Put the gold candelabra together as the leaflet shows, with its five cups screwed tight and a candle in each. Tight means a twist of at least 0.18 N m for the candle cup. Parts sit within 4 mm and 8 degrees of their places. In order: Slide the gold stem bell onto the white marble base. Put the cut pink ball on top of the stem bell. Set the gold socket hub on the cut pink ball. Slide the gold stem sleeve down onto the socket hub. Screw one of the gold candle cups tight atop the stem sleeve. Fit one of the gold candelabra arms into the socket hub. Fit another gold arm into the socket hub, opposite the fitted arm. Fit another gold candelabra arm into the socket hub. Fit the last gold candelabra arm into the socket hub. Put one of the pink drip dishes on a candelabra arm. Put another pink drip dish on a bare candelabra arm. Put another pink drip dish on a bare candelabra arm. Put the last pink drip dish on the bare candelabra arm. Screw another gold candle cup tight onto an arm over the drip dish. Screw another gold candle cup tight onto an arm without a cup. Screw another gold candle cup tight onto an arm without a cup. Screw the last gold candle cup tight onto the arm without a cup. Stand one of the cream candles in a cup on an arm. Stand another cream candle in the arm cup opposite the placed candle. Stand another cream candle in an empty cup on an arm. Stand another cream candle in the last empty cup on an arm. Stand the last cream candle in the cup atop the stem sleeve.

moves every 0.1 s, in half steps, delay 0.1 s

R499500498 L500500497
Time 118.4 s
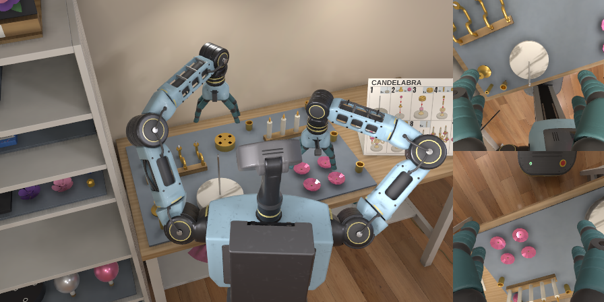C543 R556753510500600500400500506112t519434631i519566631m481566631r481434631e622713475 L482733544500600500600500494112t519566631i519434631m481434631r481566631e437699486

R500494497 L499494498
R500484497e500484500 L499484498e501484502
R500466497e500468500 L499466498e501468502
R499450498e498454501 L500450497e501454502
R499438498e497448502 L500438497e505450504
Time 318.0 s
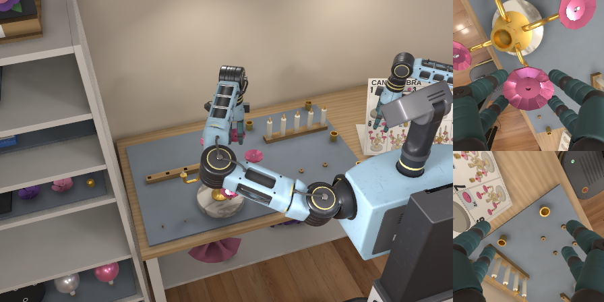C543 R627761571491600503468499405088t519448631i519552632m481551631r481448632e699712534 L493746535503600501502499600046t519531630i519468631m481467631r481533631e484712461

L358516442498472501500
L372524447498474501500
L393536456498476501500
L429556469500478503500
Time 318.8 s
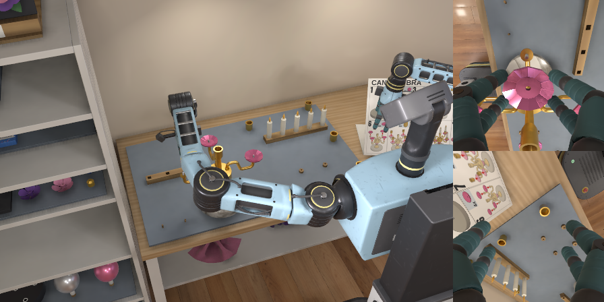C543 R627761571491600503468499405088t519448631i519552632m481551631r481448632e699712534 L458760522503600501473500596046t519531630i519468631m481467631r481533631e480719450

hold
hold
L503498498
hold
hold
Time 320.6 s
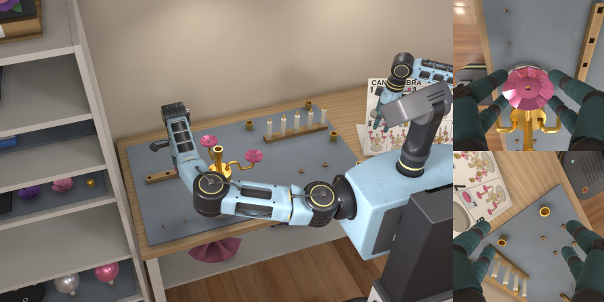C543 R627761571491600503468499405088t519448631i519552632m481551631r481448632e699712534 L453766520503600501470500595046t519531630i519468631m481467631r481533631e480721448

L500508497
L500508497
L502506499
L502506499
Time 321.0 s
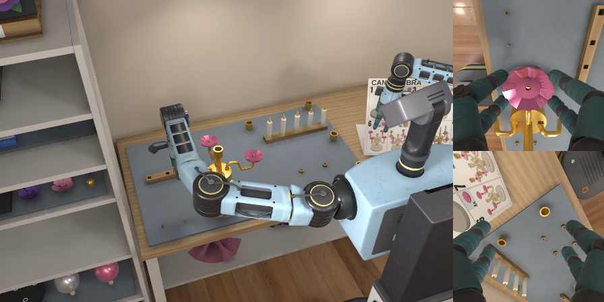C543 R627761571491600503468499405088t519448631i519552632m481551631r481448632e699712534 L452768519503600501470500595046t519531630i519468631m481467631r481533631e480721448

L504508499
L503510498
L503510498
L502510499
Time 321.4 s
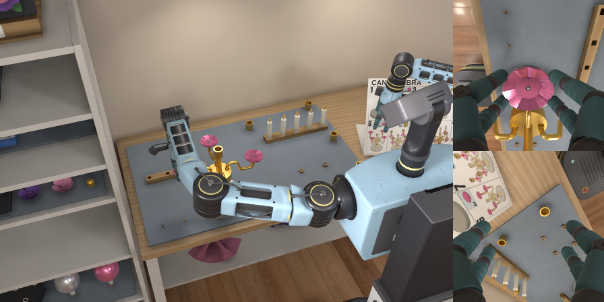C543 R627761571491600503468499405088t519448631i519552632m481551631r481448632e699712534 L452769520503600501470500595046t519531630i519468631m481467631r481533631e480722448

L502510499
hold
hold
hold
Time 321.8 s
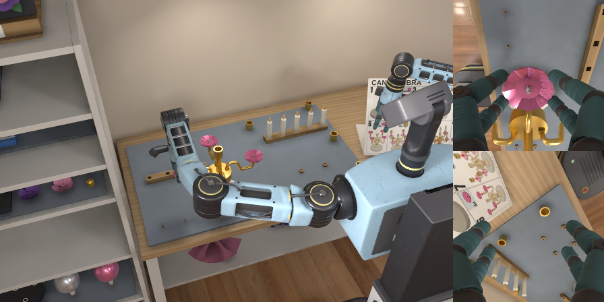C543 R627761571491600503468499405088t519448631i519552632m481551631r481448632e699712534 L452772519503600501470500595046t519531630i519468631m481467631r481533631e480722448

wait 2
L504498499
L506498501
hold
L504498499
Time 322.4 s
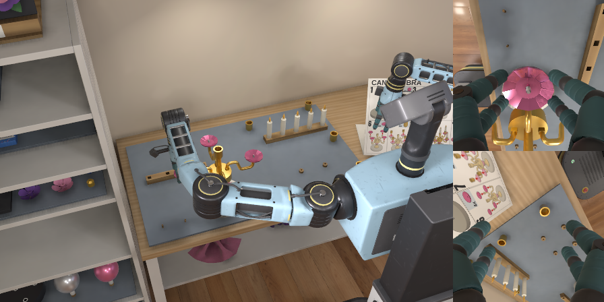C543 R627761571491600503468499405088t519448631i519552632m481551631r481448632e699712534 L452772520503600501470500595046t519531630i519468631m481467631r481533631e480722448

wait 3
R496512495500498500500t500512500i500490499m500487500r500510499 Lt500496500i500507499m500508499r500492499
R486528491500496500500 Lt500499500i500501500m500499500r500501500
R473554485500488497500t500512500i500489500m500487500r500510500 Lt500502500i500498500m500498500r500502500
R463574481499478496500t500512500i500488500m500488500r500512500 L502494499t500504500i500496500m500496500r500504500
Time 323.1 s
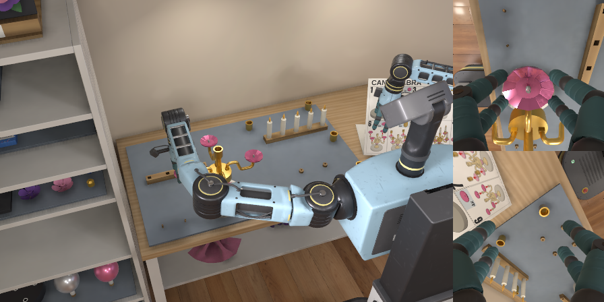C543 R626763571491600502469499405074t519456631i519546631m481544631r481454631e699712534 L452772520503600501470500595048t519532631i519467631m481466631r481534631e480722448

R452594474498468491500t500512500i500488500m500488500r500512500 L503478498t500508500i500493500m500493500r500507500e503486500
R445604471498464491500t500510500i500488500m500495500r500512500e442522536 L509458498502498499500t499508500i500492500e503484500
R445604471501464492500t500505500i500495500m500495500r500505500 L529432498502494499500t499505500i500495500m500497500r500503500
R452592474500466493500t500502500i500495500m500497500r500505500 L556412498502488499500i500498500
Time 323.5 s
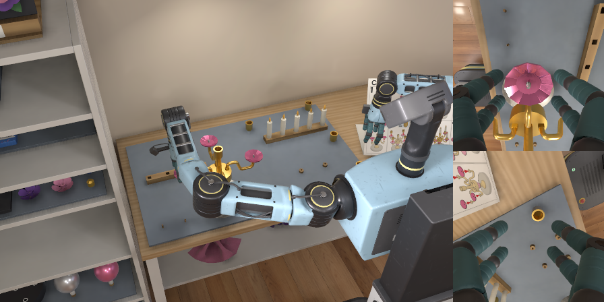C543 R617779567496600500486500401048t519469631i519533631m481531631r481466631e691716539 L453768520503600502470499595061t519539631i519461631m481460631r481539631e480721448

R463572478501474494500t500503499i500496499m500495499r500504499 L590406497500480497500
R475550484500482497500t500508498i500489498m500488498r500511498 L618410496500470497500
R488528491502490499500t500502500i500497500m500497500r500503500 L638420496499466496500
R496512495t500498501i500501501m500502501r500499501 L646430494501464494500
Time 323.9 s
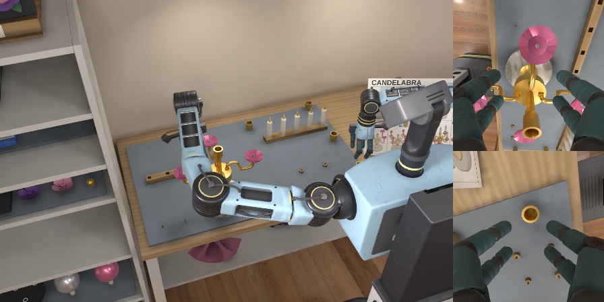C543 R610793563500600500503500400037t519474630i519527631m481526630r481472631e682720544 L466753520503600503460498591065t518540631i519459631m481460631r481540631e480718445

Rm500505501 L650438496501464494500
L652442495501464494500e505472514
Rt500499500i500501500r500499500 L653446497500466493500
L655450495500466493500
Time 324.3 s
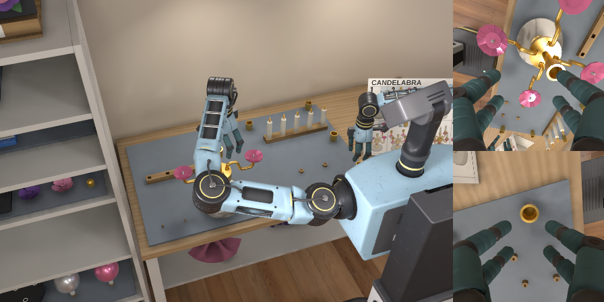C543 R609794562500600500505500400039t519472631i519528631m481527631r481472631e681721544 L492741519504600505440498580065t518540631i519459631m481460631r481540631e480715446

L648456496501466494500
L636462494502468493500
L609470495501476494500
L579480495501482494500
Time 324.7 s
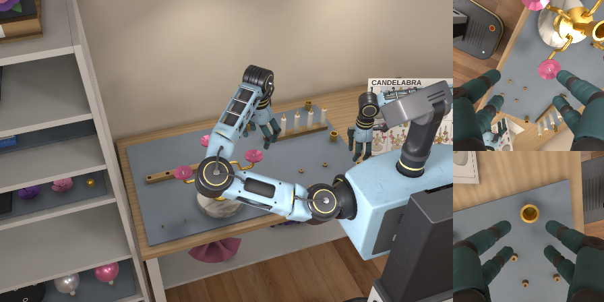C543 R609794563500600500505500400040t519472631i519528631m481528631r481472631e681721544 L518733519505600507425499566065t518540631i519459631m481460631r481540631e483709452

L546490498
hold
L506498498
hold
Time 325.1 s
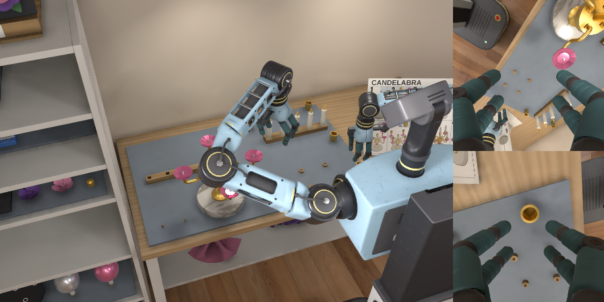C543 R609794563500600500505500400040t519472631i519528631m481528631r481472631e681721544 L528731519506599508420500560065t518540631i519459631m481460631r481540631e484705456

hold
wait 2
R503500500
hold
hold
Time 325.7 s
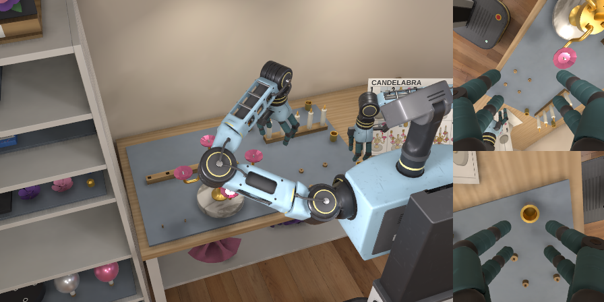C543 R609794563500600500505500400040t519472631i519528631m481528631r481472631e681721544 L528731519507599508420500560065t518540631i519459631m481460631r481540631e484706456

hold
R500516497
R499536496
R499560496e491522504
R499572496e486524505
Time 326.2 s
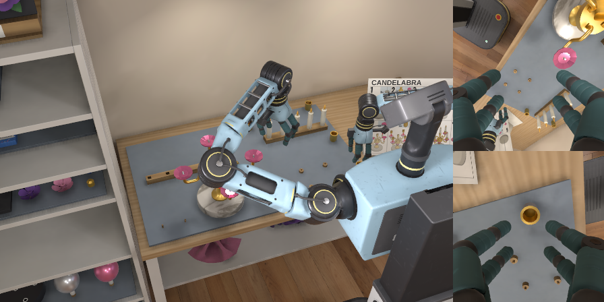C543 R609797563500600500505500400040t519472631i519528631m481528631r481472631e681722544 L528731519507599508420500560065t518540631i519459631m481460631r481540631e484706456

R500566497 Le502494499
R500552497
R502528499501500502500
hold
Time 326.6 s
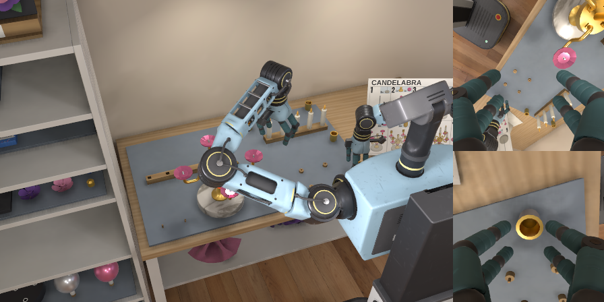C543 R609809562500600500505500400040t519472631i519528631m481528631r481472631e678726545 L528731519507599508420500560065t518540631i519459631m481460631r481540631e484705456

hold
R502500499
hold
Rt500506500i500494500m500494500r500506500
Rt500512500i500488500m500488500r500512500
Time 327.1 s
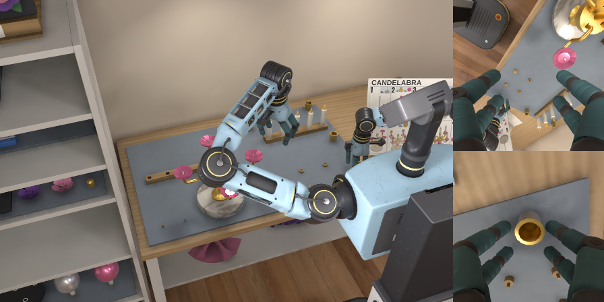C543 R609811562500600500505500400039t519472631i519528631m481528631r481472631e678727545 L528731519507599508420500560065t518540631i519459631m481460631r481540631e484705456

Rt500512500i500488500m500488500r500512500
Rt500504499i500494499m500494499r500506499
Rt500512495i500479492m500483493r500518493
Rt500521489i500466481m500472484r500529483
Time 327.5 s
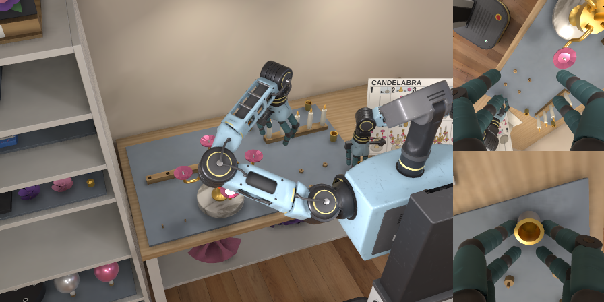C543 R609811562500600500505500400026t519480632i519522632m481517631r481483631e678727545 L528731519507599508420500560065t518540631i519459631m481460631r481540631e484705456

R500496497t500525487i500462477m500469481r500531480
R501480494t500527487i500459476m500476485r500524485
R499460488500496500500i500459475r500523485
R493432470500480500500
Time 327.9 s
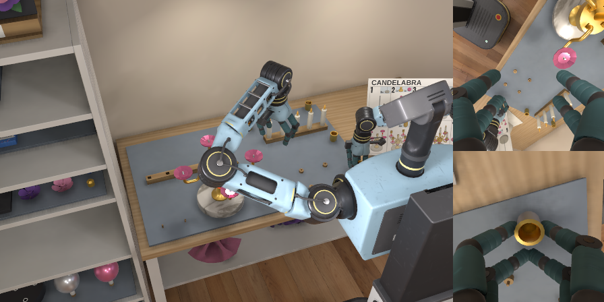C543 R609809562500600500505500400022t519482630i519520631m481505626r481495626e678727545 L528731519507599508420500560065t518540631i519459631m481460631r481540631e484705456

R486410448500458500500
R479394426500434500500
R475386411501418502500
R475384404501408502500e488446494
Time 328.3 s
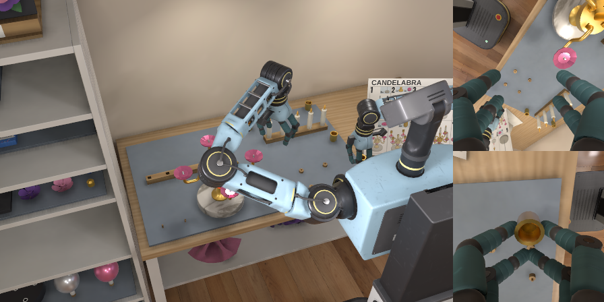C543 R606793553499600501532501405022t519482630i519520631m481505626r481495626e680721544 L528731519507599508420500560065t518540631i519459631m481460631r481540631e484705456

R473384402500404500500
R472384401500402500500
R471386399500404500500
R473394402500408500500
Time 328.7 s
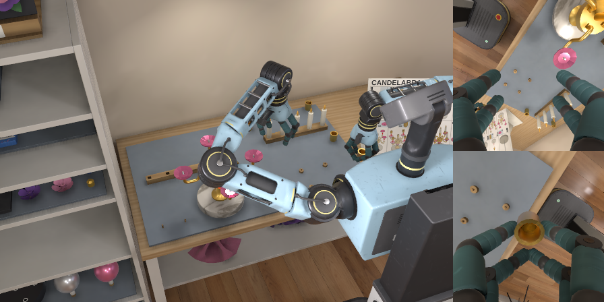C543 R601772535498600501579502439022t519482630i519520631m481505626r481495626e678711543 L528731519507599508420501560065t518540631i519459631m481460631r481540631e484705456

R477404410498416501500e461458495
R483424428497434500500
R487444447497452500500
R493468470497472500500
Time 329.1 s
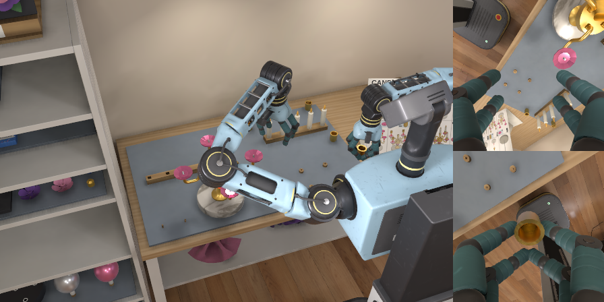C543 R597756521498600501598503482022t519482630i519520631m481505626r481495626e672704543 L528731519507599508420500560065t518540631i519459631m481460631r481540631e484705456

R498486487498488501500
hold
hold
hold
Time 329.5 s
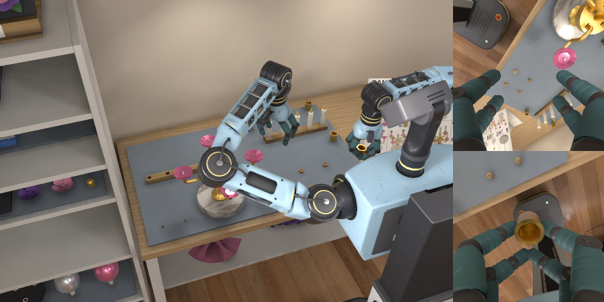C543 R596753518497600500600503491022t519482630i519520631m481505626r481495626e670702542 L528731519507599508420500560065t518540631i519459631m481460631r481540631e484705456

B502502503
B510508512
B520517525
B530525538
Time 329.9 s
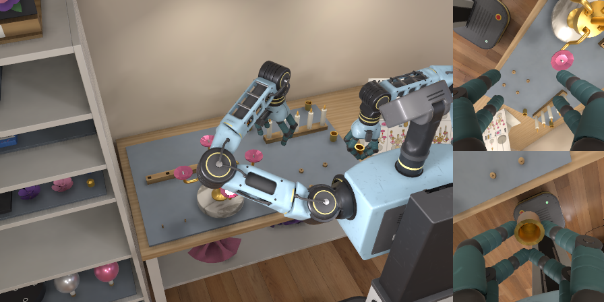C543 R593753519497600500600503493022t519482630i519520631m481505626r481495626e667702544 L525730518506599509419500558065t518540631i519459631m481460631r481540631e483705455

B538532549
B543538557
B546541561
B547542561
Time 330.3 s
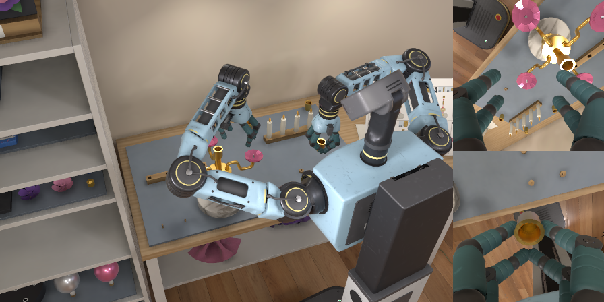C543 R561754528497600499600503508022t519482630i519520631m481505626r481495626e635702561 L494731516505599509411501545065t518540631i519459631m481460631r481540631e465705448

B545540559
B541537554
B535531546
B527523536
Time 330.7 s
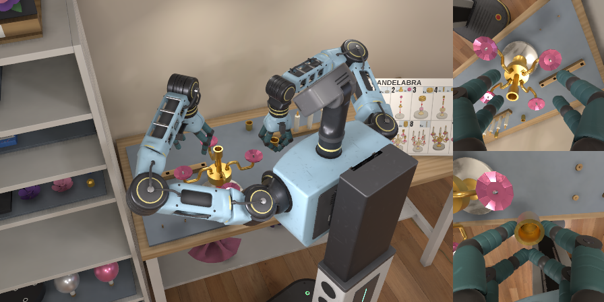C543 R525754530498600499597502525022t519482630i519520631m481505626r481495626e592702576 L461731507504599510404501529065t518540631i519459631m481460631r481540631e444705434

B517514523
B507506510
hold
hold
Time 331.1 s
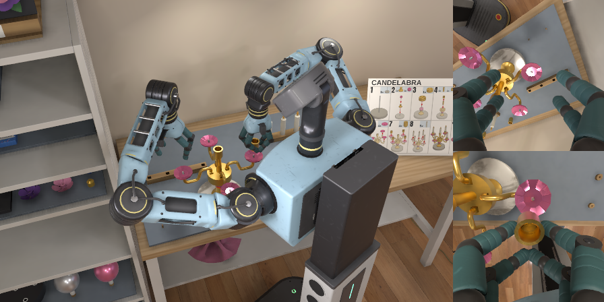C543 R514753529498600499595502530022t519482630i519520631m481505626r481495626e573702580 L451731503503599510403501523065t518540631i519459631m481460631r481540631e436705428

hold
hold
hold
hold
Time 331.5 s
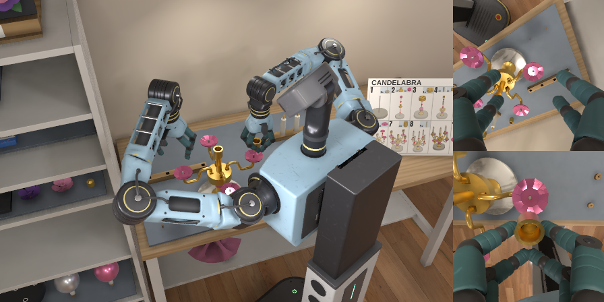C543 R514753529498600498595503530022t519482630i519520631m481505626r481495626e573702580 L452731503503599510403501524065t518540631i519459631m481460631r481540631e436705428

hold
hold
hold
hold
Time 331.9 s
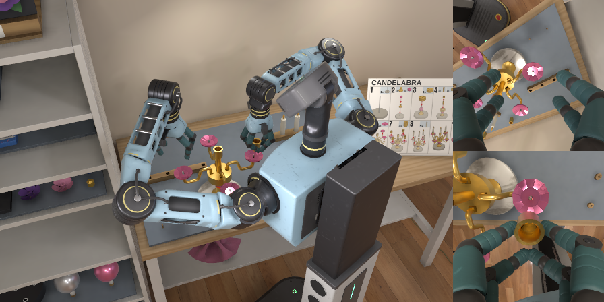C543 R514753529498600499595503530022t519482630i519520631m481505626r481495626e573702580 L452731503503599510403500524065t518540631i519459631m481460631r481540631e436705428

R501514502
R502528503t500526489i500459474
R505538504
R504538502
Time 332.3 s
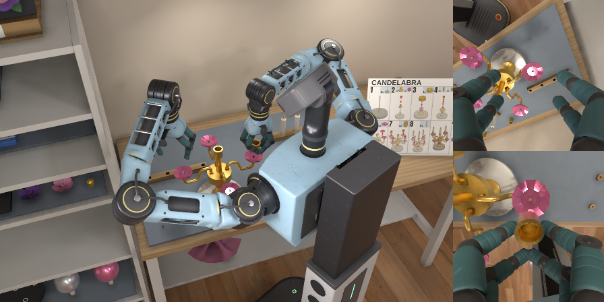C543 R514756529498600499595503530022t519481630i519520631m481505626r481495626e573703581 L452731503503599510403500524065t518540631i519459631m481460631r481540631e436705428

R504526499
hold
hold
R502500499
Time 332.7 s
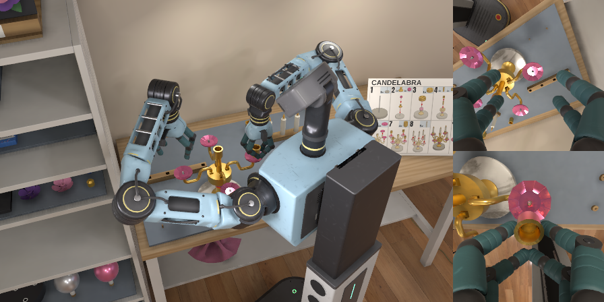C543 R514761529498600499595503530022t519481630i519520631m481505626r481495626e572706581 L452731503503599510403500524065t518540631i519459631m481460631r481540631e436705428

hold
Rt500525489i500460475m500478486r500522486
R501500504
R500502507
R500504510
R500504513
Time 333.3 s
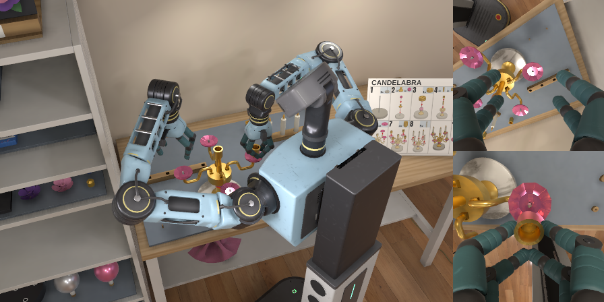C543 R514761530498600498595503530022t519481630i519520631m481505626r481495626e573706582 L452731503503599510403500524065t518540631i519459631m481460631r481540631e436705428

R500504513499500498500
R500502513
R498504511
R500504510502500499500
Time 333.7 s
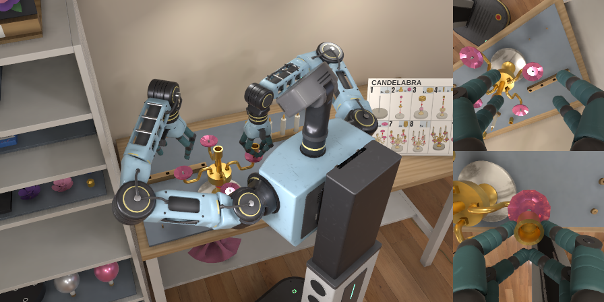C543 R513762533499600498595502530022t519481630i519520631m481505626r481495626e573707582 L452731503503599510403500524065t518540631i519459631m481460631r481540631e436705428

R500508507
R502510503
R501512502
R502512499i500460476m500479486r500521486
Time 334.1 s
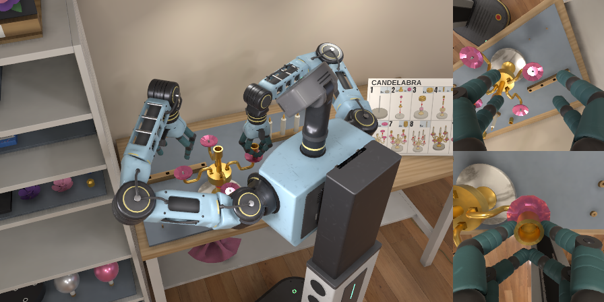C543 R513764534499600498595501530022t519481630i519520631m481505626r481495626e573708582 L452731503503599510403500524065t518540631i519459631m481460631r481540631e436705428

R502512499
R502512499e500500500
hold
hold
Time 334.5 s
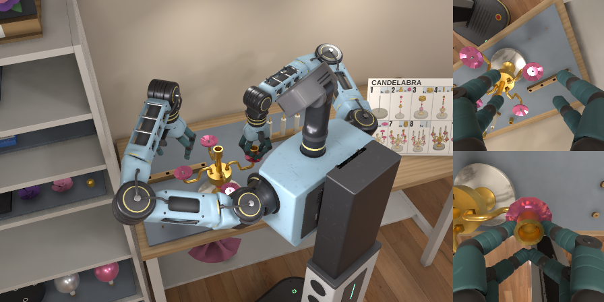C543 R513766534499600498595501530022t519481630i519520631m481505626r481495626e573709583 L452731503503599510403500524065t518540631i519459631m481460631r481540631e436705428

hold
hold
R499500498500522500500
R496500498497548500500
R489500498497584500500e494488495
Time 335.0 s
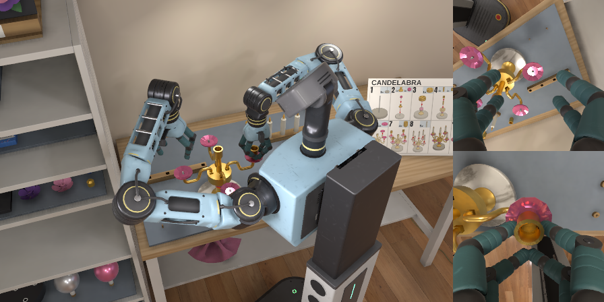C543 R513766534499600499596501527022t519481630i519520631m481505626r481495626e573709582 L452731503503599510403500524065t518540631i519459631m481460631r481540631e436705428

R486500501497610500500e492482493
R484500505497626500500e494480492
R484500509496632498500e494484492
R487500512496632498500e500482493
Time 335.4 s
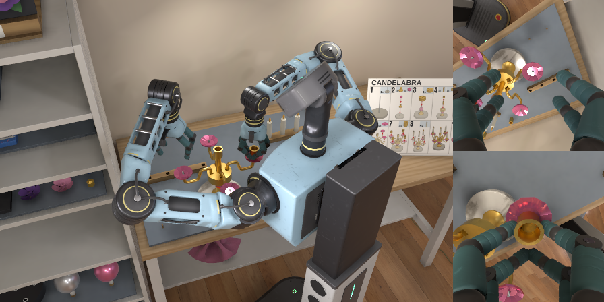C543 R510766534498600498595501467022t519481630i519520631m481505626r481495626e572706581 L452731503503599510403500524065t518540631i519459631m481460631r481540631e436705428

R489500516496632498500e502480493
R492500516496634498500e506482495
R496500518496634498500e509482496
R502502519496634498500e515482496
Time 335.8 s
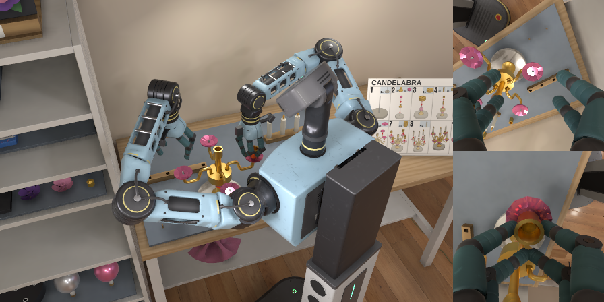C543 R508766537498600497540498408022t519481630i519520631m481505626r481495626e572702580 L452731503503599510403500524065t518540631i519459631m481460631r481540631e436705428

R506500518499632498500e512480493
R509500518499632498500e516480495
R512500516498634497500e518478494
R515500513496634498500e520476493
